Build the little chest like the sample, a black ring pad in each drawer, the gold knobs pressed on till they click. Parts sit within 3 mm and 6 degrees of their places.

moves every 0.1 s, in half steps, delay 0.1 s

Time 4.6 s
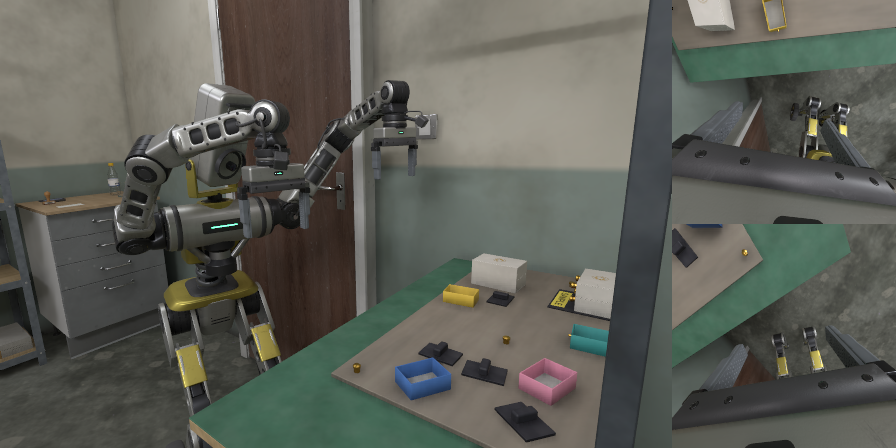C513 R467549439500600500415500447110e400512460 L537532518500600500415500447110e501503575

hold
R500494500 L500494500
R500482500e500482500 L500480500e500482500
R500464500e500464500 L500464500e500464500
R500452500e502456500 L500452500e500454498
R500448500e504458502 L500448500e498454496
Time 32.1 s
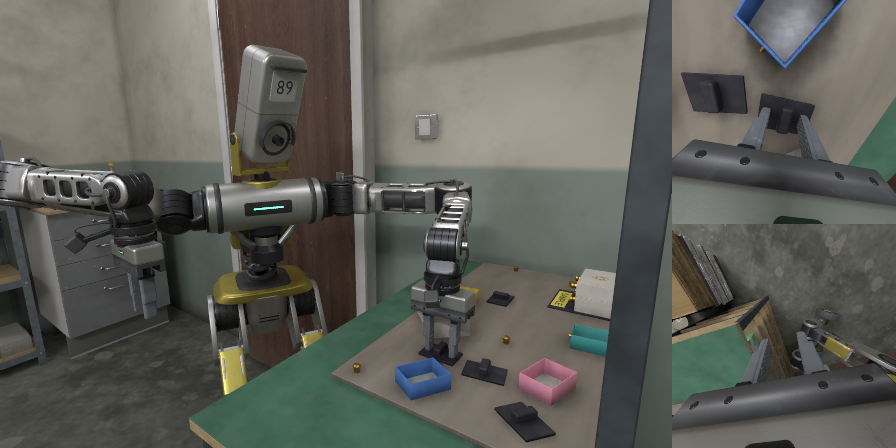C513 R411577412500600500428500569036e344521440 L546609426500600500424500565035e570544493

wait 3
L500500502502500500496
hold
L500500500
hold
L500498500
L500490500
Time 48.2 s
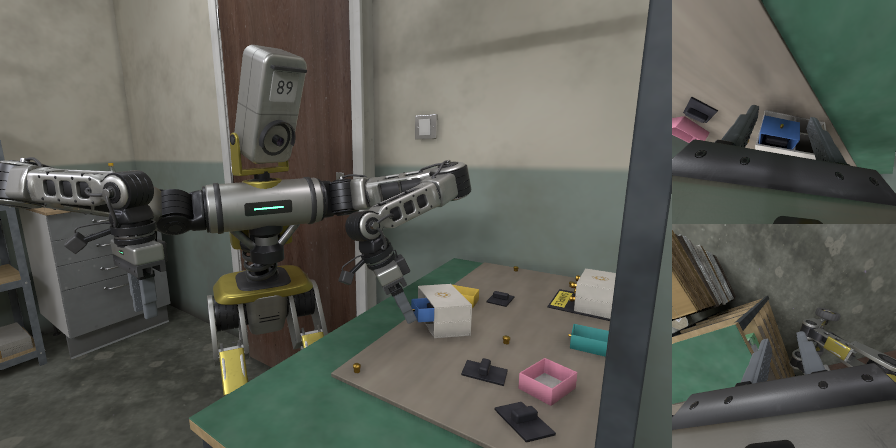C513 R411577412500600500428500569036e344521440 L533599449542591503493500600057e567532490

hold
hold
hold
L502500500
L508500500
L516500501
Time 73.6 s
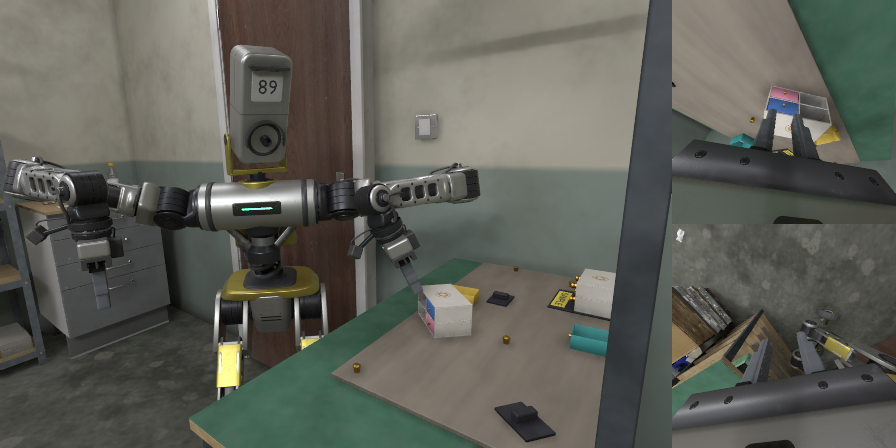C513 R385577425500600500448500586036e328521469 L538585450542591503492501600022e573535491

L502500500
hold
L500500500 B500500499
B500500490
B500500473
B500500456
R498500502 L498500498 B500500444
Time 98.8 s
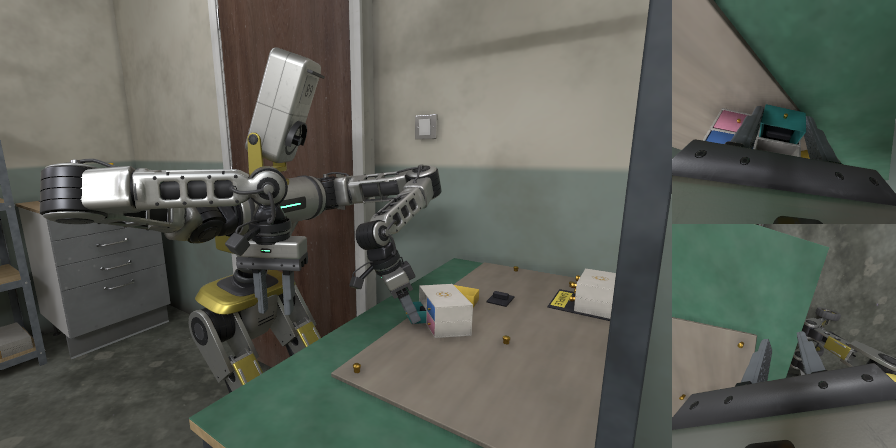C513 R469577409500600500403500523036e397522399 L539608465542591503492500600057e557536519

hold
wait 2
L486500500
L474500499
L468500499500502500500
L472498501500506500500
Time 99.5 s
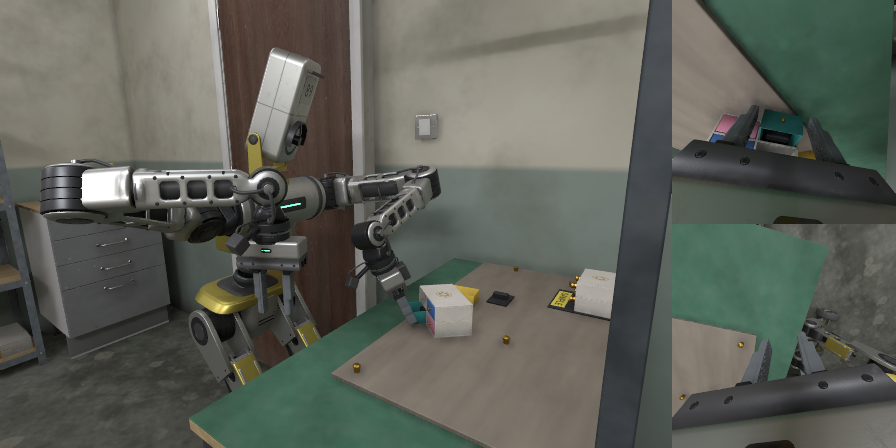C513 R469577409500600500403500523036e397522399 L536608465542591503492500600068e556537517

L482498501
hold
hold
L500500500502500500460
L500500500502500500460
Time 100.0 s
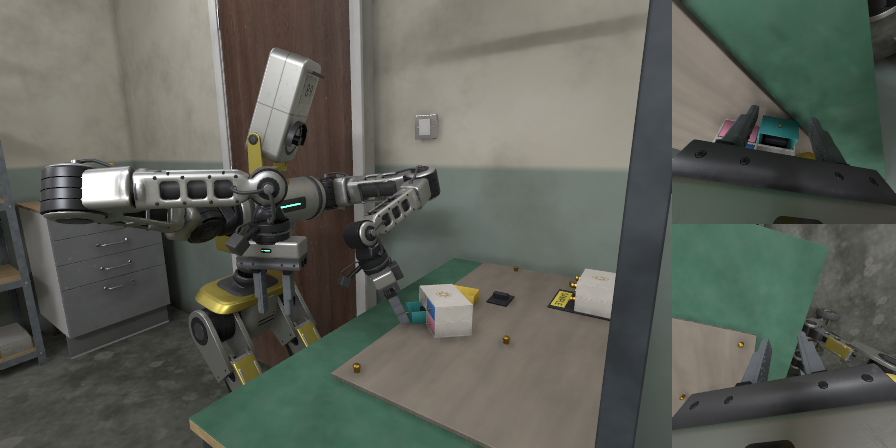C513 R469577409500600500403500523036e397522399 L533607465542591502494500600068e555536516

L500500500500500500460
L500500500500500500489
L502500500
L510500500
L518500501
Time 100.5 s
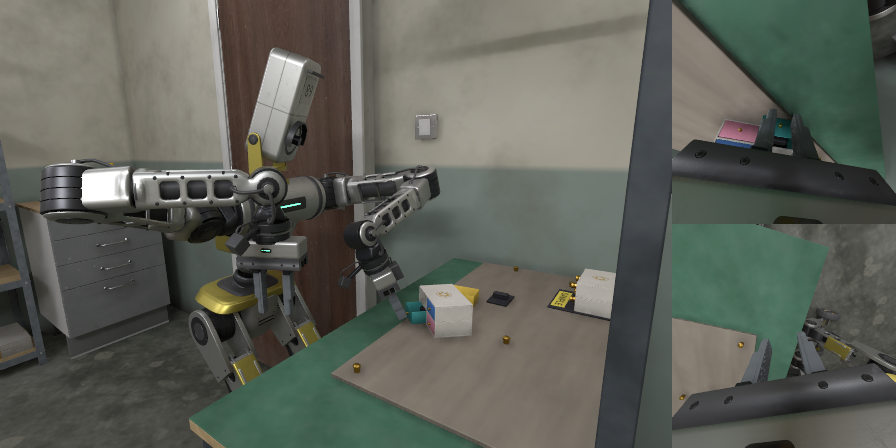C513 R469577409500600500403500523036e397522399 L533607465542591503494499600022e555536515

L528500501
L534500501e507492516
L534500501
L530500501
L522500503
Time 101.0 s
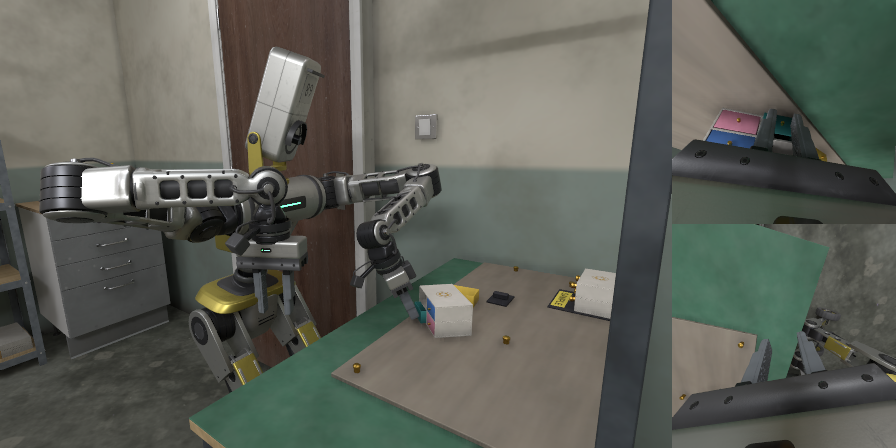C513 R469577409500600500403500523036e397521399 L541607465542591503494499600022e557535519

L514500502
L506500500
hold
hold
L488496500
L474488501498496500500
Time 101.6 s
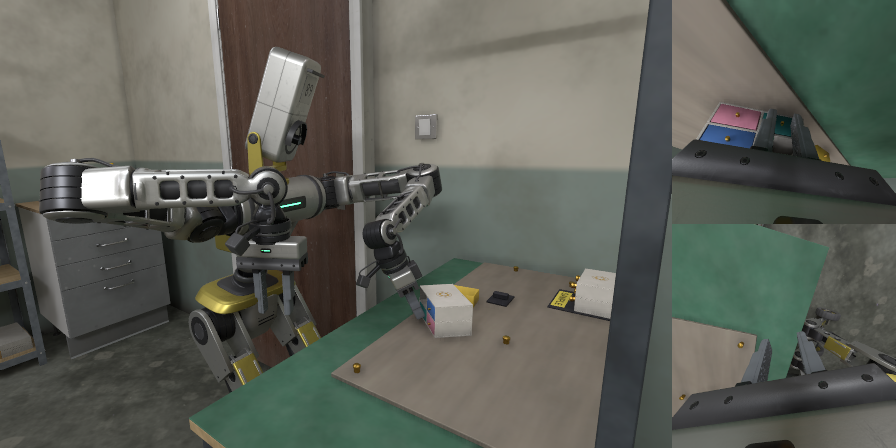C513 R469577409500600500403500523036e397521399 L543607465542591503494500600022e558535521

L458466511492484502500
L451446524486470506500
L469434539478450509500
L498432548474432511518
L530440549472424513500e523478585
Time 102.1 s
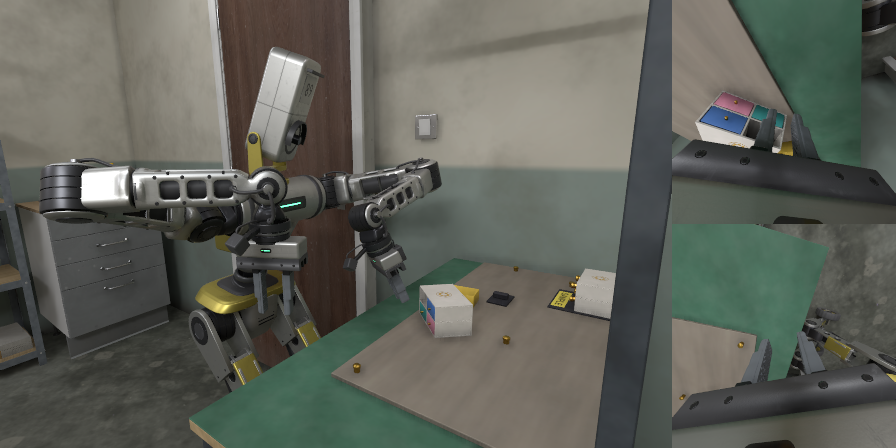C513 R469577409500600500403500523036e397521399 L534597470538592502472509596022e558531524

L552450548474422513500e521484595
L571462544476420513500e517496597
L583470539478420513500e513506592
L591478535480422513500e507510584
L595486533482422513500e502512570
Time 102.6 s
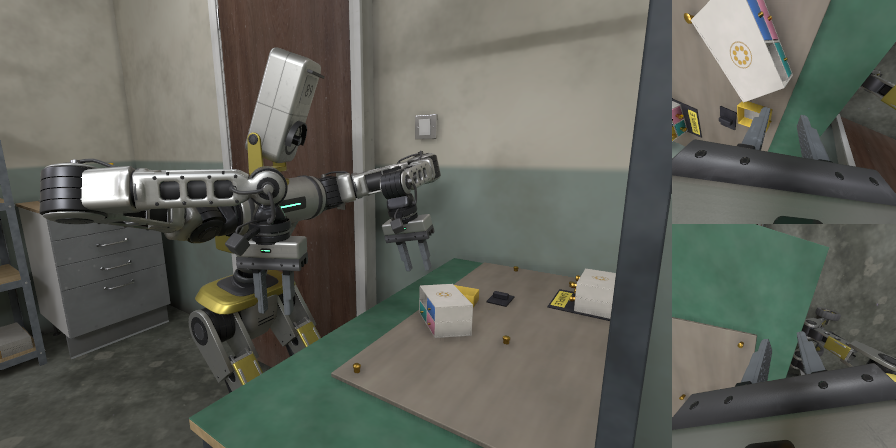C513 R469577409500600500403500523036e397522399 L549584482525597502415521549040e563529548

L599494529486424514500
L601500525488426512500
L601510521490426512500
L602518515492428512500
L600530507494430512500
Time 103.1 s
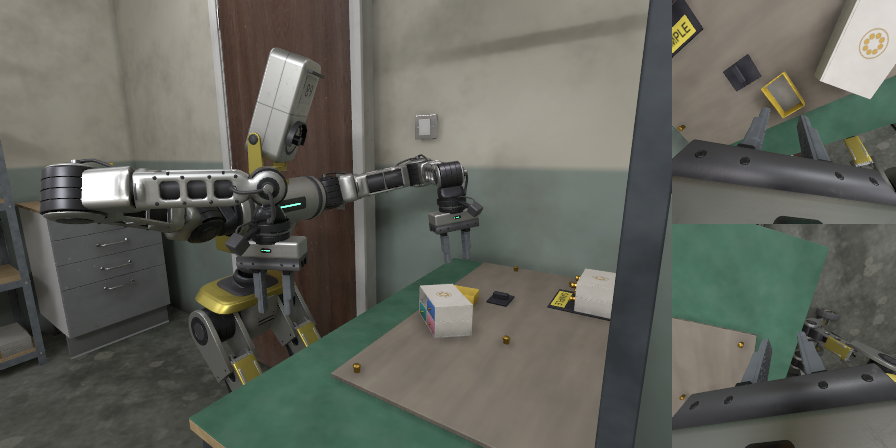C513 R469577409500600500403500523036e397522399 L575583490511599501403511478040e563533561

L594540501494434510500e505514476
L580552493496442508500
L564556486498452506500
L543548485500468504500
L524532489500482502500
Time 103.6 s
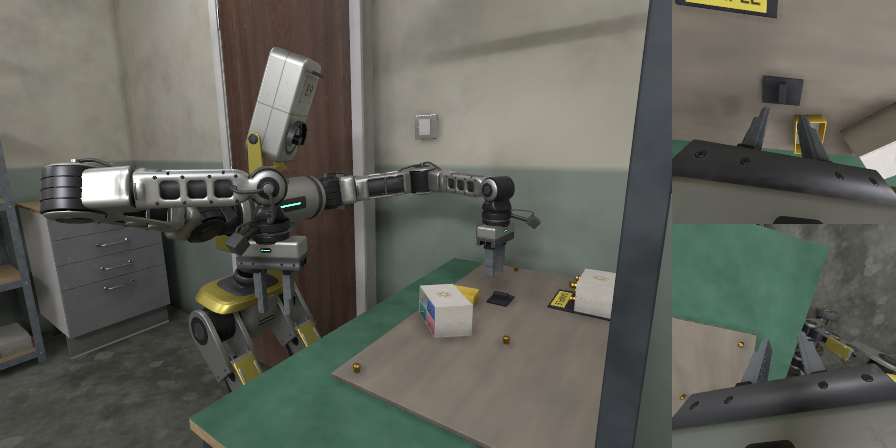C513 R469577409500600500403500523036e397521399 L598595490501600500430501428040e565539554

L510514492500492500500
hold
hold
L500500500
hold
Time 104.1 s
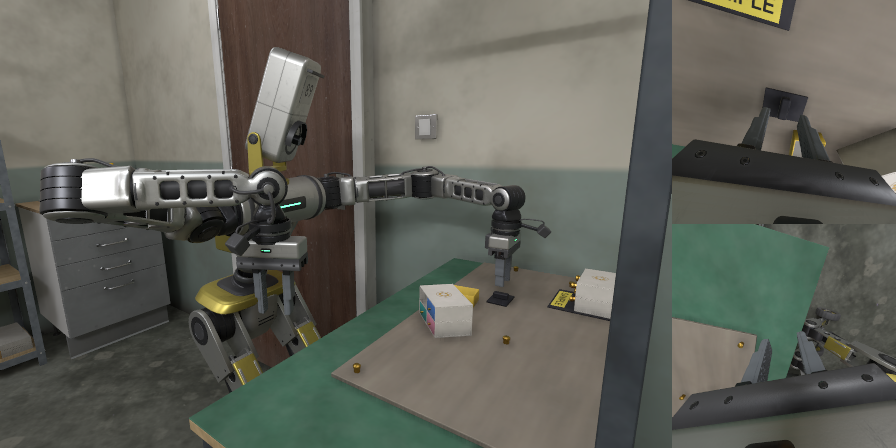C513 R469577409500600500403500523036e397521399 L601599488500600500437500422040e565541550

hold
L498512500
L498524500
L498536502
L498542502498498500500
L498536502
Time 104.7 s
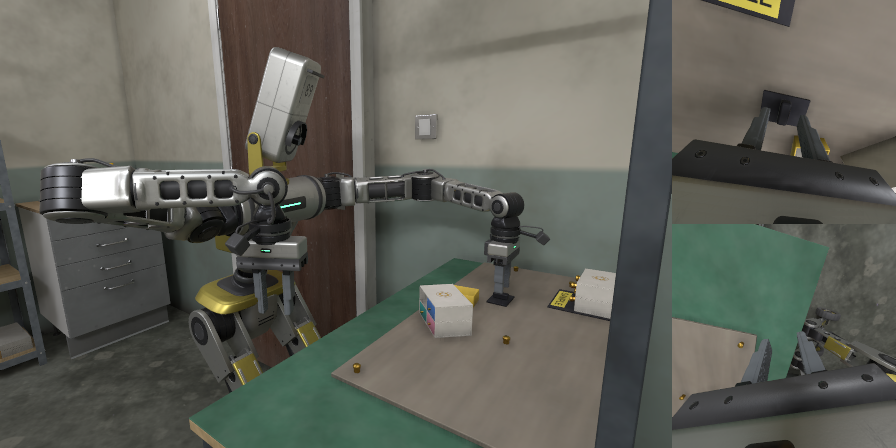C513 R469577409500600500403500523036e397521399 L601604489500600500437500422040e565543551

L498524500
L500512498
L500504498
hold
L498500500500500500473
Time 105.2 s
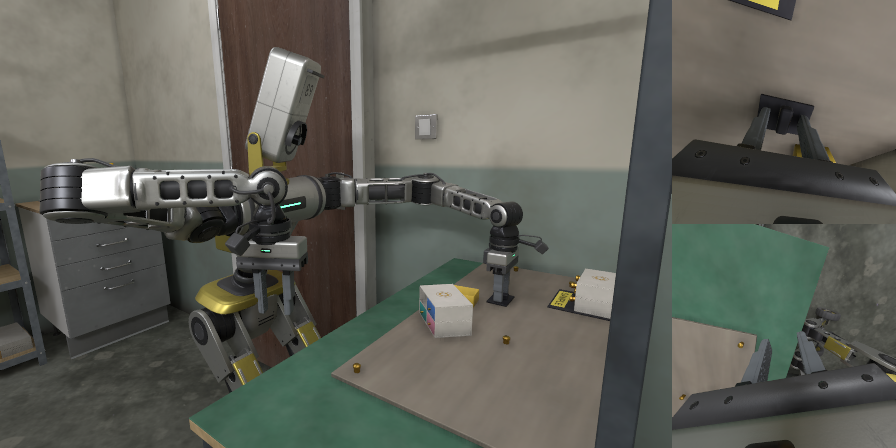C513 R469577409500600500403500523036e397521399 L601609489500600500437500422040e565545551

L500500500
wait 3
L500500500500500500496
hold
hold
L500486500
L498470500500504500500
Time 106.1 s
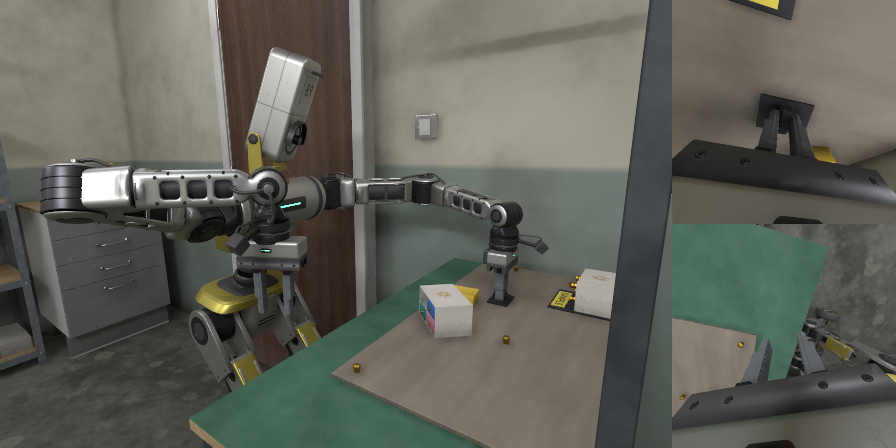C513 R469577409500600500403500523036e397521399 L601609489500600500437500422015e565545551

L490446500502522498500e500472504
L480428497504544496500e498462508
L464426497504564494500e498462514
L450438494506574492500
L442454494508580492500
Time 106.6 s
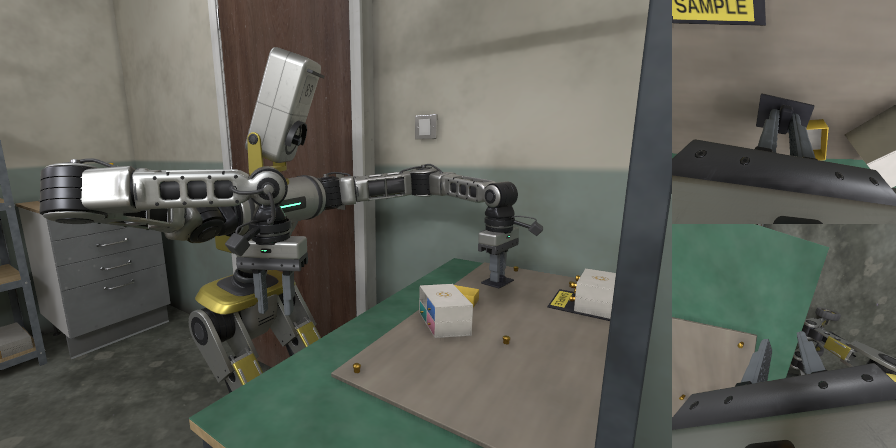C513 R469577409500600500403500523036e397522399 L596595488503600501417503444015e565538553

L438468494510580494500
L438480494510580494500
L440492494510580494500e498486504
L446508494512576496500
L456520495512568496500
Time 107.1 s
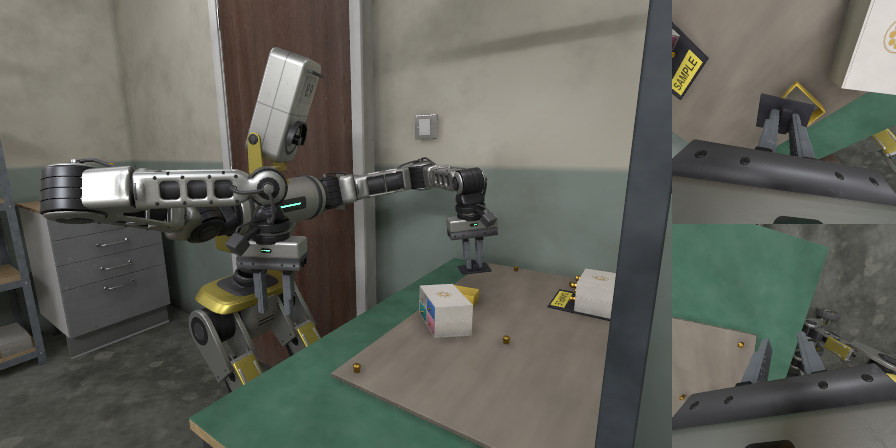C513 R469577409500600500403500523036e397522399 L580587486512599504402511515015e564534556

L472528497510552498500
L486526498506532498500
L494518498504514500500
hold
L500500500500500500500
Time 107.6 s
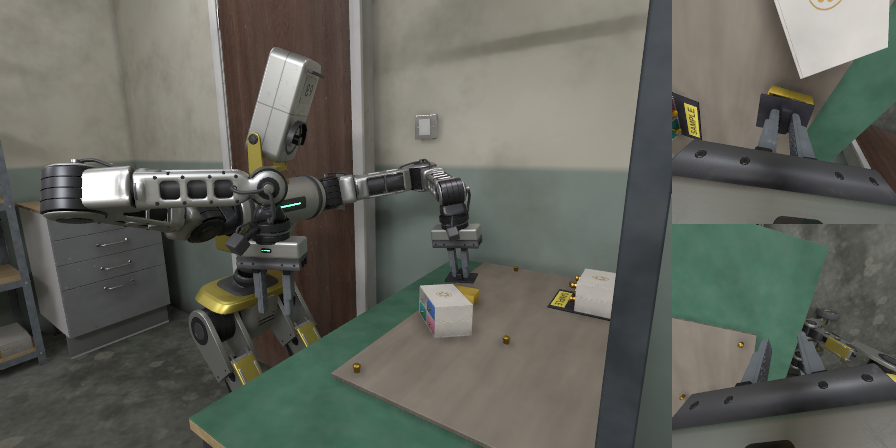C513 R469577409500600500403500523036e397521399 L574592486516598506416510554015e564535554

hold
hold
hold
hold
L509512518
L517526533
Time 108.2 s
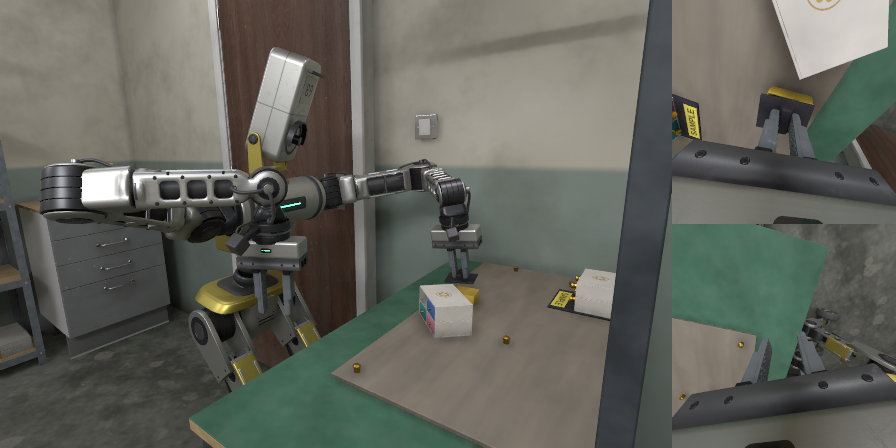C513 R469577409500600500403500523036e397522399 L574592486516598506417510554015e564535554

L515530527
L506528508
L500522500
L500516498
L498510498
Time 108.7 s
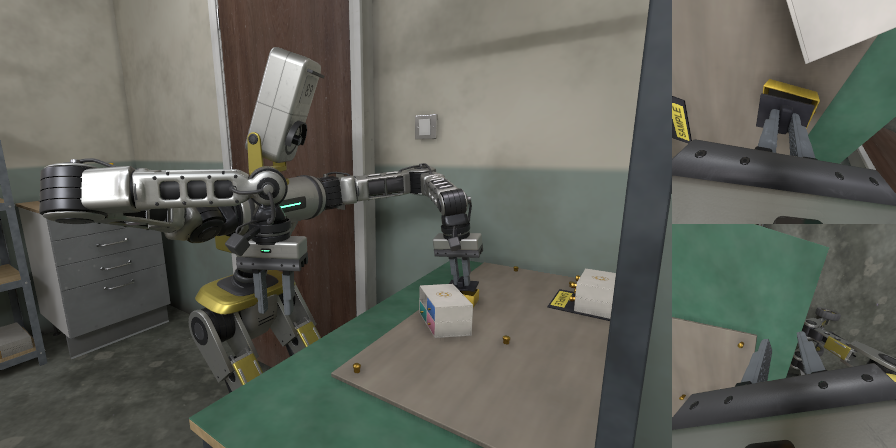C513 R469577409500600500403500523036e397522399 L576599490516598506416510554015e564539559

L494506498
L492504500
L492502500
L496504500498500508500
L500508498494500514500
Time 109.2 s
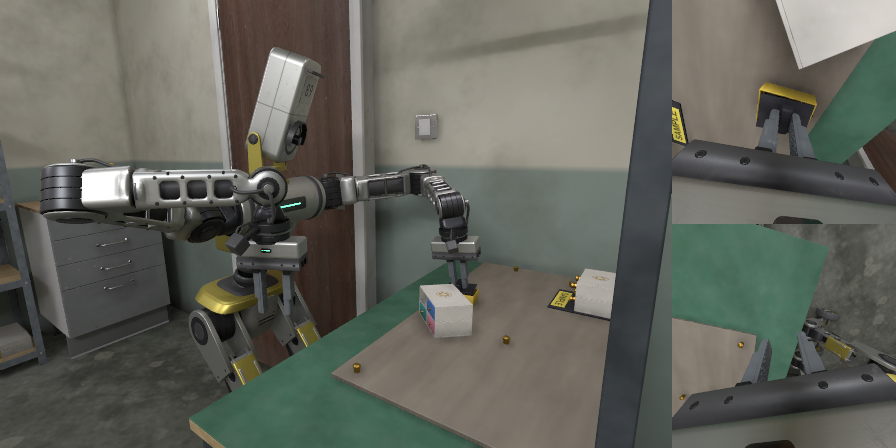C513 R469577409500600500403500523036e397522399 L575601490516599506417510554015e564539558

L502514500491500520500
L502516500493500520500
L502520502496500514500e500506504
L502520500498500508500
L502520500
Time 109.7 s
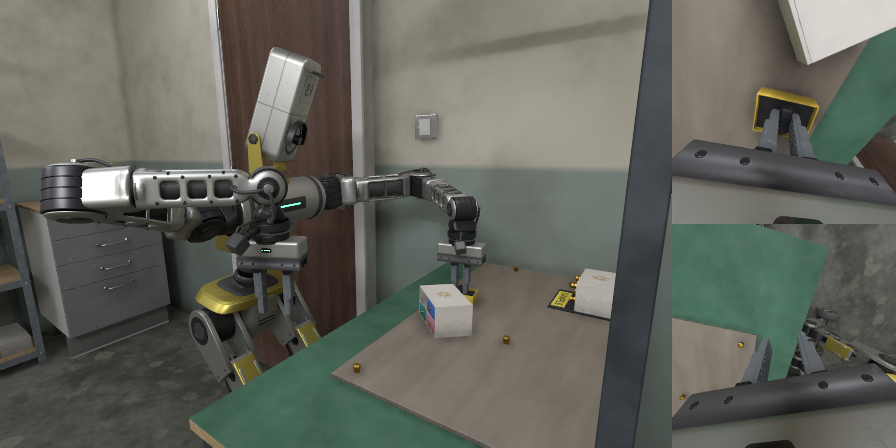C513 R469577409500600500403500523036e397521399 L575605490501600501416500554015e564542560

L502518500
L500512500
hold
hold
hold
L500498500500500500514
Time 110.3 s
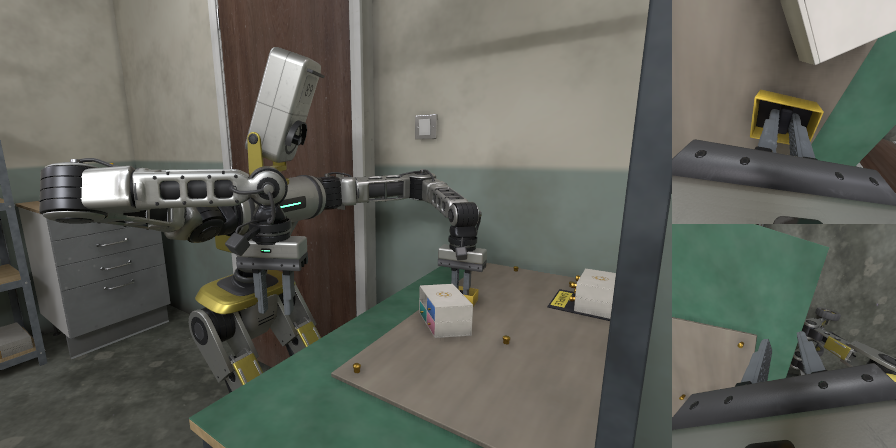C513 R469577409500600500403500523036e397521399 L575608490500600501416500554015e564543560

hold
L500500500
hold
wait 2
L500488500
L500472500498504500500
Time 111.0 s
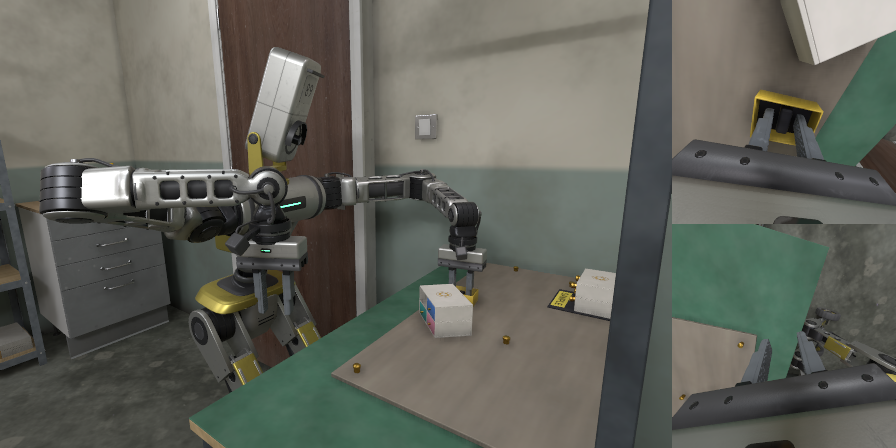C513 R469577409500600500403500523036e397521399 L575608490500600501416500554029e564543560

L500452500496516496500
L498444502496534492500
L494452504496554486500
L492466506495568482500e493482530
L490480508497574478500
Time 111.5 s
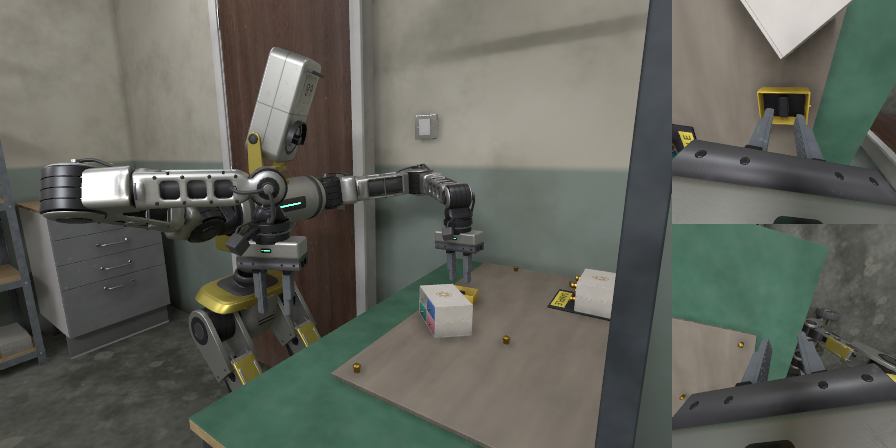C513 R469577409500600500403500523036e397521399 L574596490507600496436508577029e564540564

L488488510499576476540
L488494508501576476540
L488500508503574474532
L486506508505572472500
L488512510509572470500e493504528
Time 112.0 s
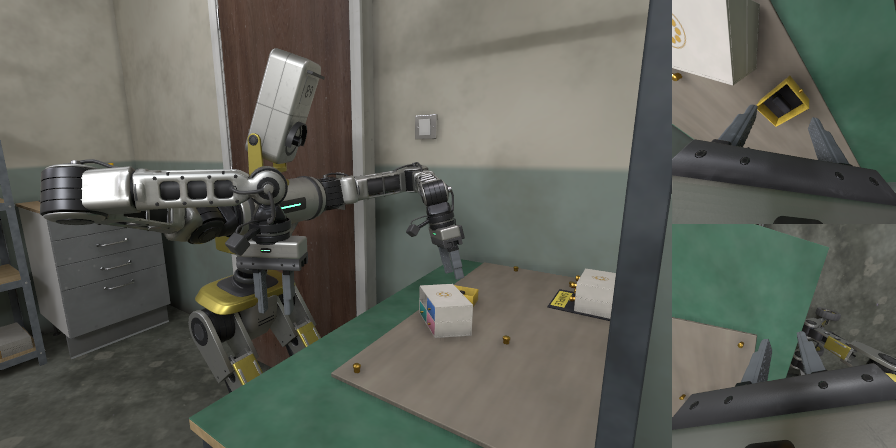C513 R469577409500600500403500523036e397522399 L571594493524596485503514599073e562539572

L490524508511570470500e493502520
L492536504511564472500
L496548502507540480500
L498552502502516492500
L500544500502504498500
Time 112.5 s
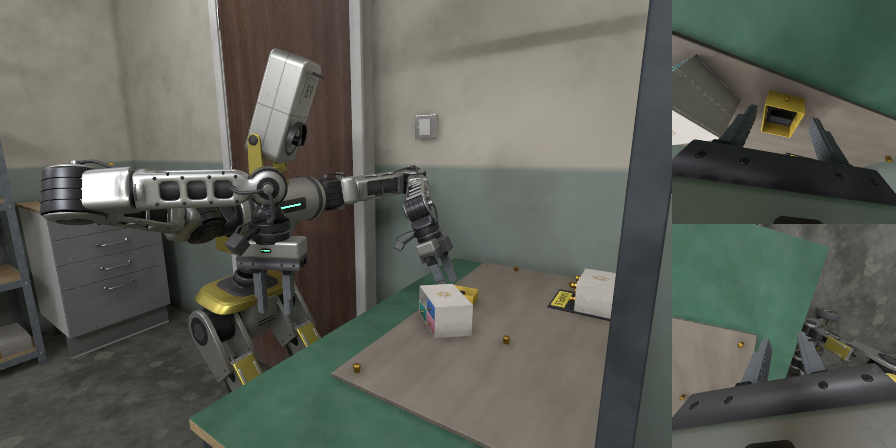C513 R469577409500600500403500523036e397522399 L569603494536591477553500585073e560541577

L500530500
L500514500
L500504500498500500480
L500500500
hold
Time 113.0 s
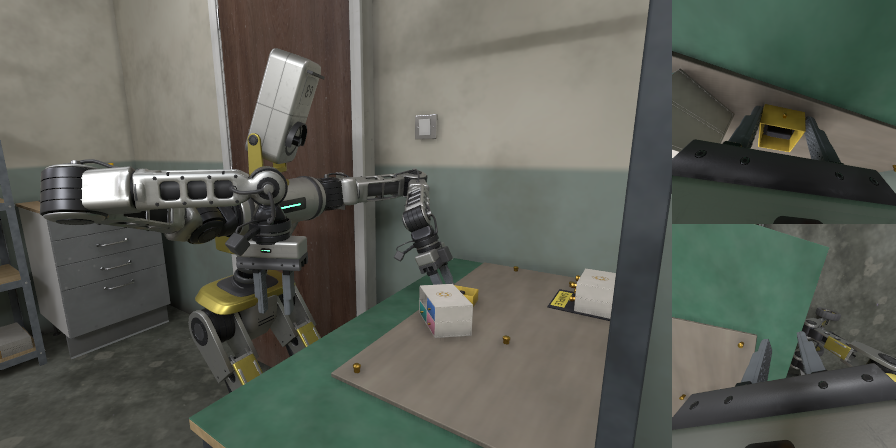C513 R469577409500600500403500523036e397522399 L569608494536590477554500584055e561544576

hold
hold
L500500500500500500497
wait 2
L500486500
L498470500500498502500
L492442496500494502500
L484422489502490500500
